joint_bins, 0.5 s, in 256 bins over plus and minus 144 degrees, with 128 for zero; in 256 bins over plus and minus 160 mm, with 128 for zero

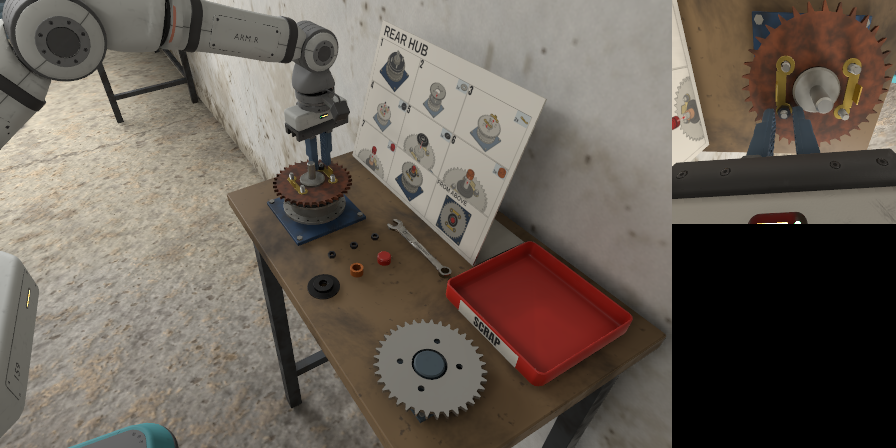R joints -13 51 61 0 68 88, 732 162 96, 0 1 -100, -97 -26 0, 18. Torso joints 483. Base. Camera 498 -594 605, 25 72 -65, 93 -36 -4

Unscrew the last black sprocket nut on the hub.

128 128 127 128 129 141 21 128 128 128 128
